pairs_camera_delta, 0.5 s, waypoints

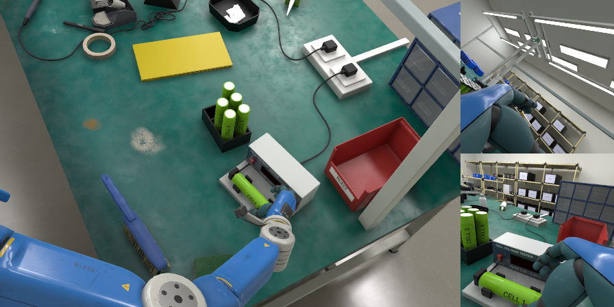R 83 117 1123, -38 2 93, 75 -58 32, 60, tips 15 9 125, 21 84 126, 4 84 125. L -539 -240 1038, 99 -16 2, 16 95 -26, 96, tips 15 12 123, 21 -106 124, 4 -106 125. Base. Camera 1104, 9 -53 -85

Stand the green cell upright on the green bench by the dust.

R: position x=-5 y=-4 z=+20 rotation rx=+0.5 ry=+0.0 rz=+0.1 grip=-8 thumb thumb_x=+1 thumb_y=+4 thumb_z=+0 index index_x=+0 index_y=-4 index_z=+0 middle middle_x=+0 middle_y=-5 middle_z=+0 | L: position x=+0 y=+0 z=+0 rotation rx=+0.0 ry=+0.0 rz=+0.0 | base forward=+0 left=+0 turn_left=+0.0
